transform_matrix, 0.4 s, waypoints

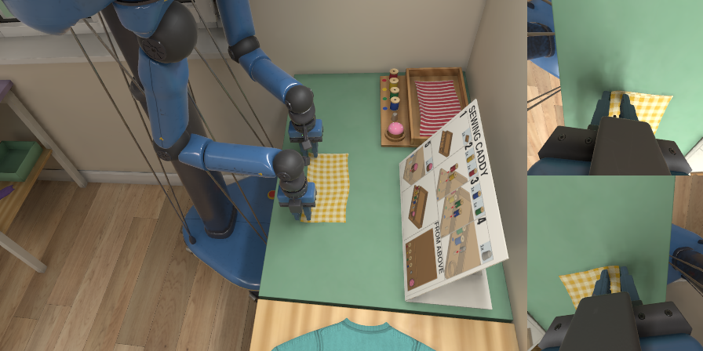R 295 -253 23, 8 0 -100, -100 0 -8, 22. L 296 -27 23, 7 0 -100, 100 0 7, 22. Base. Camera 432 -854 1026, -21 58 -79, 98 15 -15
right matrix: -0.001 -0.997 0.079 0.295 -1.000 0.001 -0.003 -0.253 0.003 -0.079 -0.997 0.023; gripper: 0.022
left matrix: 0.005 0.997 0.073 0.296 1.000 -0.005 -0.003 -0.027 -0.003 0.073 -0.997 0.023; gripper: 0.022
base: 0.000 0.000 0.000

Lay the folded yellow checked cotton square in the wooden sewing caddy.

right matrix: -0.002 -0.997 0.080 0.295 -1.000 0.002 -0.003 -0.253 0.003 -0.080 -0.997 0.014
left matrix: 0.005 0.997 0.073 0.296 1.000 -0.005 -0.004 -0.026 -0.004 0.073 -0.997 0.015
